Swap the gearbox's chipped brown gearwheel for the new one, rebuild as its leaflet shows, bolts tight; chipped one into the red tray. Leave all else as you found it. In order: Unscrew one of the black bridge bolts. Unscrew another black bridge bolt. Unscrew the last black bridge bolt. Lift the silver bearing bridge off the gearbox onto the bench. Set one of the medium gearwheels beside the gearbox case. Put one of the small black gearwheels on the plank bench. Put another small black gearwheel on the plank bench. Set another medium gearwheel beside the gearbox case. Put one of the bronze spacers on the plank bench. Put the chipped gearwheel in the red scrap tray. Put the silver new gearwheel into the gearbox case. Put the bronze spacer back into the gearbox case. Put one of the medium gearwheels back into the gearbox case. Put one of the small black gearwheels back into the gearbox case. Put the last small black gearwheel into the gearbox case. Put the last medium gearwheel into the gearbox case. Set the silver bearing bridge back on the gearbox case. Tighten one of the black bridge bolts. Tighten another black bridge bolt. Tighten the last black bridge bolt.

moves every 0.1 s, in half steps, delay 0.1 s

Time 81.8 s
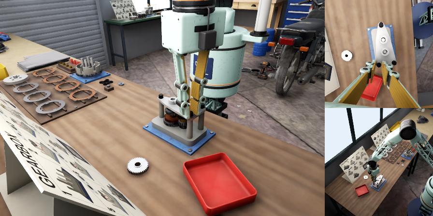C530 R518574373500600500587500550022e538394440

hold
hold
hold
hold
R500500500500466500500
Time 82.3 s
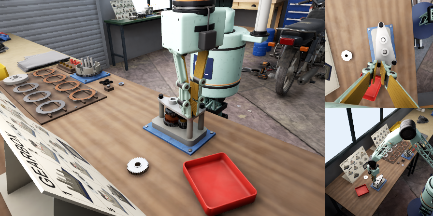C530 R518574373500600500586500550012e538394440

R500500500500432500500
R500498500500416500500
R500498500500416500500
R500498500500416500500
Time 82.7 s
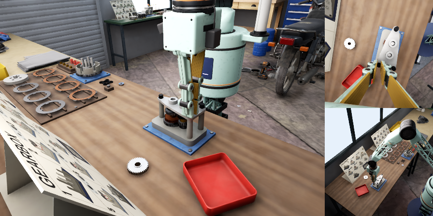C530 R518574373500600500555500584012e538394440

R500498500500416500500
R500498500500414500500
R500498500500414500500
R500498500500416500500
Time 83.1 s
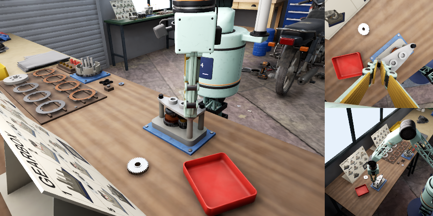C530 R518574373500600500496500600012e539394440

R500498500500416500500
R500498502500416500500
R500498502500416500500
R500498502500416500500
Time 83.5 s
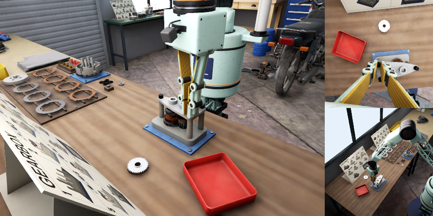C530 R518573373500600500440500580012e539394440

R500496502500414500500
R500496502500414500500
R500496502502416500500
R500496502502416500500
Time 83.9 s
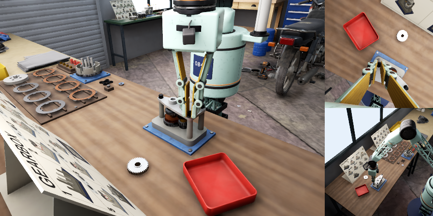C530 R518573373500600500405500530012e539394440

R500496502500416500500
R498496502500416500500
R498496502500416500500
R498496502502416500500
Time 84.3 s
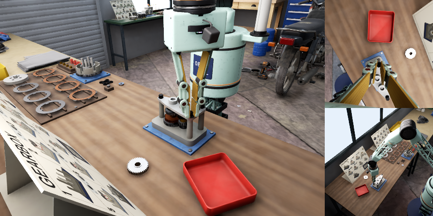C530 R518573373500600500404500471012e539394440

R498496502500414502500
R498496502500414502500
R498496502500416500500
R498494500502416500500
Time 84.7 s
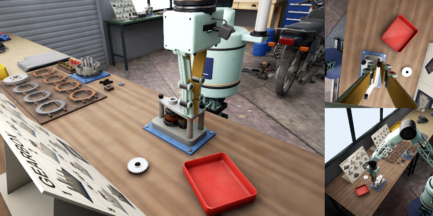C530 R518573373500600499439499421012e539394440

R498494500500416502500
R498494500500416502500
R498494500500416500500
R498494500500414500500
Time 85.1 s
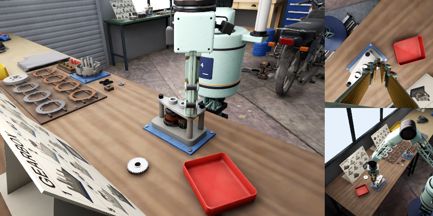C530 R518573373500600500495500400012e539394440

R498494500498414502500
R498494500498416502500
R498494500502416500500
R498498500502416500500
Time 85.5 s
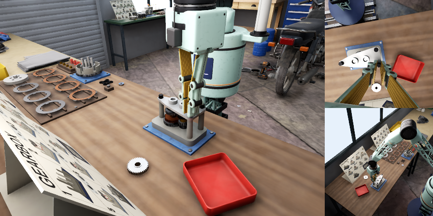C530 R518573373500600500554500416012e539393441

R500500500500426500500
R500500500500456500500
hold
R500500500500498500500
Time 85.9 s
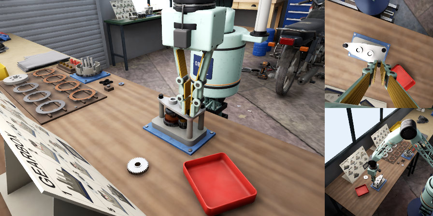C530 R518572373500600500584500446012e539393441

hold
hold
R500504500
R500506500500500500511
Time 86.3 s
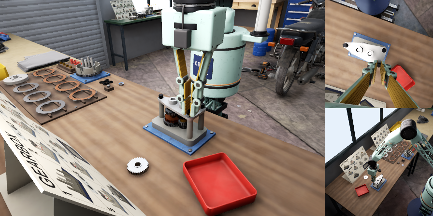C530 R518572373500600500584500446012e539393441

R500506498
hold
hold
R500498502500506500500
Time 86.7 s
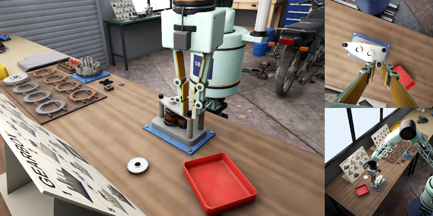C530 R518573373500600500584500446023e539394440

R500486500500534500500
R500474500500566500500
R500470500500582500500
R498478502500584500500
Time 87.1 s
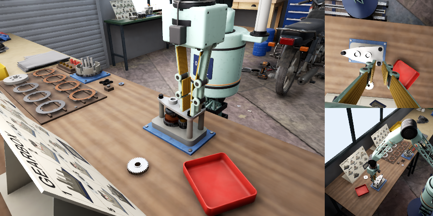C530 R518570373500600500563500423023e539393442

R497486505500584500500
R495490507500586500500
R493490509500588500500
R492490511500588500500
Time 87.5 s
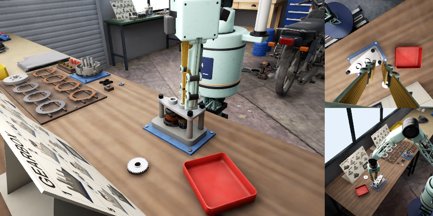C530 R517567374500600499507500400023e539390444

R490488514502588500500
R488488516502588500500
R487490518500588500500
R485492521500588500500
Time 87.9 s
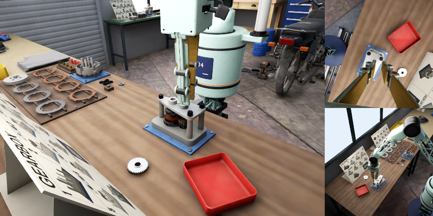C530 R515565377500600500446500416023e539388447

R485494523500588500500
R483496523502588500500
R485496523502588500500
R483496523500588500500
